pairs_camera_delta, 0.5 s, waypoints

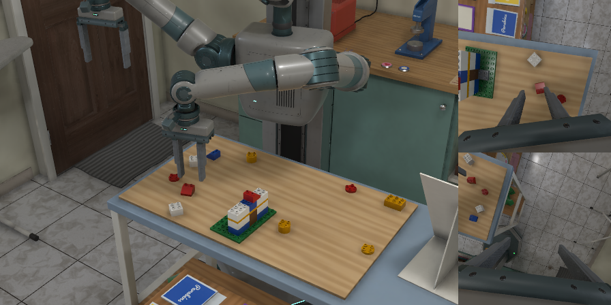R -370 -280 1910, 3 85 52, -91 -18 36, 128. L -102 58 1704, 4 85 52, -94 -15 31, 50. Base. Camera 1009, -3 -85 -52

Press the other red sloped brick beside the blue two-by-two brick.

R: position x=+0 y=+0 z=+0 rotation rx=+0.0 ry=+0.0 rz=+0.0 | L: position x=-14 y=+16 z=+24 rotation rx=+0.0 ry=-2.4 rz=-1.0 | base forward=+0 left=+0 turn_left=+0.0
